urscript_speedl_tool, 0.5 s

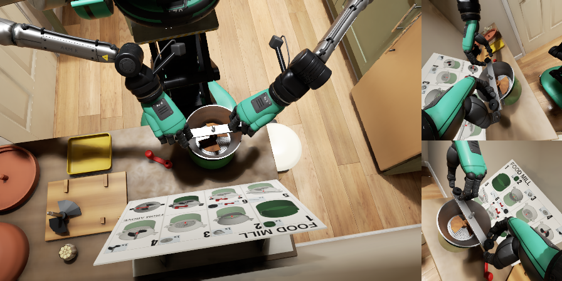R -82 659 275, 1 100 0, 60 0 -80, 32, tips 15 24 124, 24 70 125, 6 71 125, -10 40 66, -22 39 60. L 95 660 303, 2 100 1, 93 -2 36, 32, tips 15 -23 125, 24 -70 125, 7 -71 125, -9 -40 66, -21 -39 60. Base. Camera 800, 0 93 36, 100 0 0

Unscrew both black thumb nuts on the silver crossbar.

speedl(in_tool([-0.003, 0.003, -0.001, -0.02, 0.00, 1.97]), a=5) # right
rq_move(171) # right
set_thumb([0.000, 0.000, 0.000]) # right
set_index([0.000, 0.000, 0.000]) # right
set_middle([0.000, 0.000, 0.000]) # right
set_ring([0.000, 0.000, 0.000]) # right
set_little([0.000, 0.000, 0.000]) # right
speedl(in_tool([0.000, 0.002, -0.001, 0.00, -0.01, 1.97]), a=5) # left
rq_move(170) # left
set_thumb([0.000, 0.000, 0.000]) # left
set_index([0.000, 0.000, 0.000]) # left
set_middle([0.000, 0.000, 0.000]) # left
set_ring([0.000, 0.000, 0.000]) # left
set_little([0.000, 0.000, 0.000]) # left
set_base([0.000, 0.000, 0.000])
